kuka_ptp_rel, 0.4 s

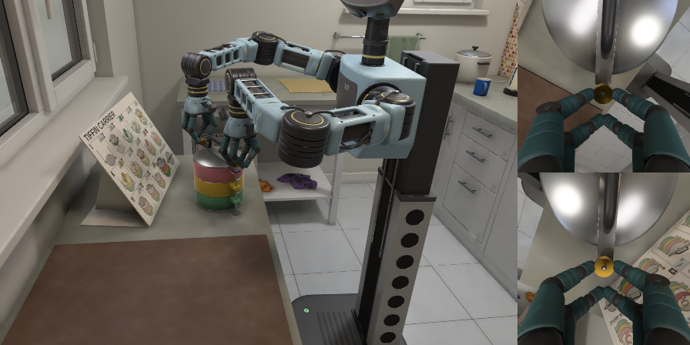R joints 105 21 -104 75 106 -86 17, 540 -84 173, 0 0 -100, 81 58 0, 19, tips 18 -17 131, 19 18 132, -19 5 127, -19 -6 127. L joints 91 39 -82 112 -87 98 -71, 418 108 174, 0 0 -100, -82 -58 0, 18, tips 19 17 130, 19 -18 131, -19 -5 127, -19 5 127. Torso joints 709. Base. Camera 441 1114 636, -7 -90 -44, -100 6 2

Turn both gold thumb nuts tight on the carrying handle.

R: PTP_REL {A1 1.20, A2 0.99, A3 -1.68, A4 2.22, A5 1.03, A6 1.36, A7 16.58}
R: GRIP(3.5)
L: PTP_REL {A1 0.00, A2 0.17, A3 -0.33, A4 -0.78, A5 -0.36, A6 -0.33, A7 -16.88}
L: GRIP(3.9)
SET_torso({t1 1.6})
